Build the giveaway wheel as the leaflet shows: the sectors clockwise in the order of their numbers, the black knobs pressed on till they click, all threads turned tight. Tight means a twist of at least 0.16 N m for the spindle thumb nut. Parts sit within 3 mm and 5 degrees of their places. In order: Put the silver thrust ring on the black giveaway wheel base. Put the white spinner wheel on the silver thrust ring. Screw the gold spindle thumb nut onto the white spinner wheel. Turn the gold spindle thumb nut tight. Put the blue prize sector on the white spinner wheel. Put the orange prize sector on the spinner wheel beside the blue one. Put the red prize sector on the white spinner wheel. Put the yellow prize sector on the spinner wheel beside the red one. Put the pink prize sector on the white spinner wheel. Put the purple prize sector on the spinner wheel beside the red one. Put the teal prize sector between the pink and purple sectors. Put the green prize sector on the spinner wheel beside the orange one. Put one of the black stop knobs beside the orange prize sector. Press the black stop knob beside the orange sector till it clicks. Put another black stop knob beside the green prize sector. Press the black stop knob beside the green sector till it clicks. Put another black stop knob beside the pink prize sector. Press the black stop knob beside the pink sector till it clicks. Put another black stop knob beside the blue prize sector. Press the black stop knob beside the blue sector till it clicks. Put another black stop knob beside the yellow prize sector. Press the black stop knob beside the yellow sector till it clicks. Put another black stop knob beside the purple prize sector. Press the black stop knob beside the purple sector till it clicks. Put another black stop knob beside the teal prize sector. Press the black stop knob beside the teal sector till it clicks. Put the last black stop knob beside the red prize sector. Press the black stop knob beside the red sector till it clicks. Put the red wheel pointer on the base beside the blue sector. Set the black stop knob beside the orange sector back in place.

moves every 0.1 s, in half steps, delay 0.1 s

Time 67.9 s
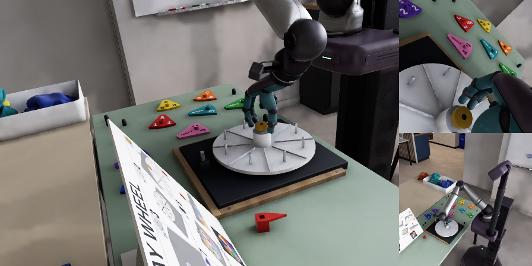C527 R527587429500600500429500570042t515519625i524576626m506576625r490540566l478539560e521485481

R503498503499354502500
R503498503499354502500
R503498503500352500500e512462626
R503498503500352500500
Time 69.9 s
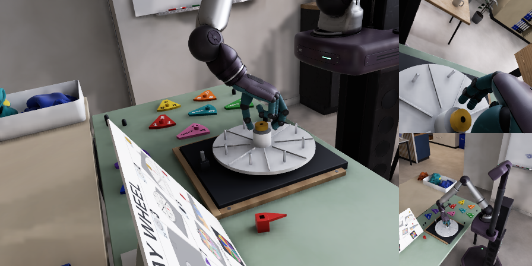C527 R528587430500600499599501514042t515518625i524576626m506576625r490540566l479539560e528476479

R501498498502354501500t500506500i499493500m501495500
R501498498502354501500
R501496498502364501500t500506500i500493500m500495500e508514463
R501496496502404501500t500506500i500493500m500495500
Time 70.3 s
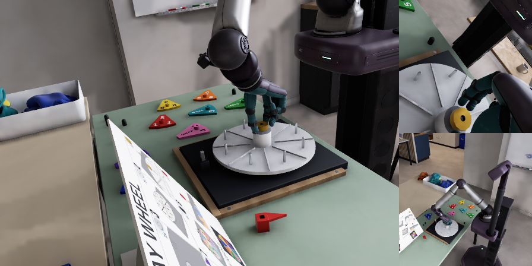C527 R527587430500600499558501582032t515523625i523569626m507571625r490540566l479539560e531478469

Rt500500499i500493500m500495500
Ri500498499m500495500
Rm500495500
Rt500501500i500495499m500499500
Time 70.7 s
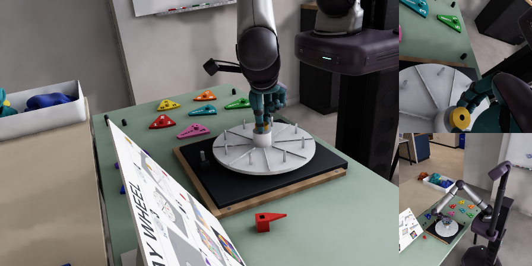C527 R527586430500600500529500596028t515524624i524567626m506566626r490540566l479539560e530479469

Rt500509498i499491498m500496498r500500499l500500499
Rt501517496i498487497m499493496r500500497l501500497
Rt502521494i498485496m499490496
R500498500498528499500r500500497l501501497
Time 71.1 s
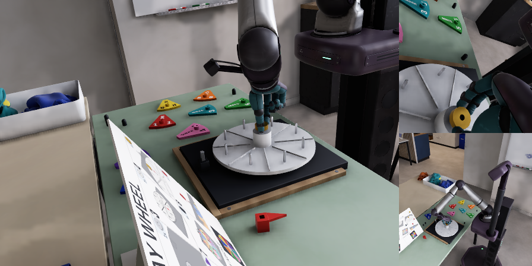C527 R527586430500600501529499596023t515527624i524566626m506564625r490540563l479539557e530479469

R502500501498572499500t502519495r500500497l501500497
R500500500498614499500i497485495l500500498
R500500500500638500500m500493497r500500497l500500498
R500500500500646500500t504519494l500500498
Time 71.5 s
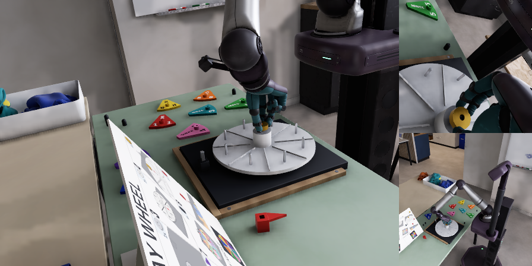C527 R527586430500600500571500571022t514527624i524565626m506563624r490540560l479539554e527480474

R502500501500648500500
R502498501498648499500r500501498l500501498
R501498502498648499500
R501498502498646499500
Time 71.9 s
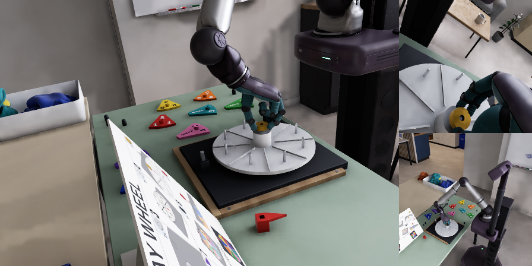C527 R527587429499600500600501496022t514526624i524564626m506563624r490541557l479540552e526476487

R501498502498646499500t504521494i498487496m500495498r499501499l500501499
R501498502498646499500
R502498501498648499500
R504498501498648499500r500502499
